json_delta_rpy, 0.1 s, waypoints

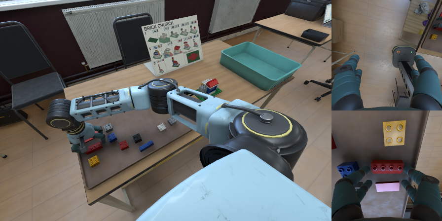R 517 -10 24, 9 -2 -100, 22 97 0, 69, tips 18 -43 131, 19 42 131, -19 42 131, -19 -42 131. L 397 340 314, 0 0 -100, 0 -100 0, 112, tips 19 66 131, 19 -66 131, -19 -66 131, -19 66 131. Head -44 50. Camera 109 -52 555, 46 -45 -77, -70 -72 0

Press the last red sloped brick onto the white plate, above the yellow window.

{"right": {"position": {"x": -0.1, "y": 0.5, "z": 0.3}, "rotation": {"roll": 0.0, "pitch": 0.0, "yaw": 0.5}, "grip": 0.52, "thumb": {"thumb_x": 0.0, "thumb_y": 5.9, "thumb_z": 0.0}, "index": {"index_x": 0.0, "index_y": -5.0, "index_z": 0.0}, "middle": {"middle_x": 0.0, "middle_y": -5.0, "middle_z": 0.0}, "ring": {"ring_x": 0.0, "ring_y": 5.0, "ring_z": 0.0}}, "left": {"position": {"x": 0.1, "y": -0.3, "z": 0.1}, "rotation": {"roll": 0.0, "pitch": 0.0, "yaw": 0.7}}, "head": {"pan": 0.8, "tilt": 0.1}}
